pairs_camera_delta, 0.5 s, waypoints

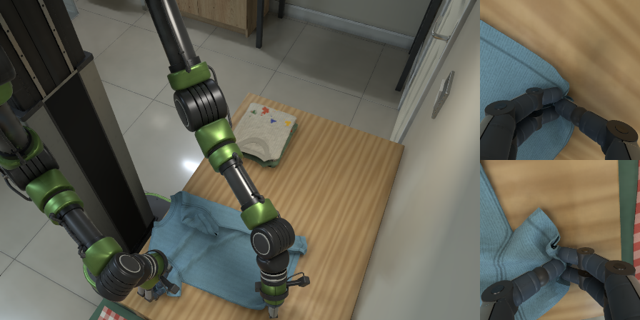R -211 329 1012, -2 61 79, -55 66 -52, 0, tips 0 -4 140, 12 7 144, -12 7 144. L 77 357 990, 1 58 81, 7 81 -58, 0, tips 0 4 140, 12 -6 143, -12 -6 144. Base. Camera 1805, -1 -59 -81

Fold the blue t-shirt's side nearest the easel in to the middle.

R: position x=+1 y=-6 z=-5 rotation rx=+1.6 ry=+0.8 rz=-0.6 thumb thumb_x=+0 thumb_y=+19 thumb_z=-11 index index_x=+0 index_y=-18 index_z=-9 middle middle_x=+0 middle_y=-18 middle_z=-9 | L: position x=+0 y=-3 z=+0 rotation rx=-1.0 ry=-0.4 rz=+0.3 thumb thumb_x=+0 thumb_y=-19 thumb_z=-11 index index_x=+0 index_y=+18 index_z=-9 middle middle_x=+0 middle_y=+19 middle_z=-9 | base forward=+0 left=+0 turn_left=+0.0
